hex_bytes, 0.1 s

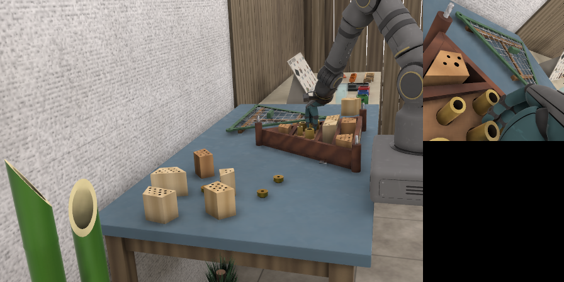R 318 418 1493, -3 100 0, -17 0 99, 18, tips 13 23 104, 20 54 105, 5 52 105. Base. Camera 491, -2 28 96, 100 8 0

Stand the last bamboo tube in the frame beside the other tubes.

80780678F800800800BC98007EC80180281D802800816802800800800
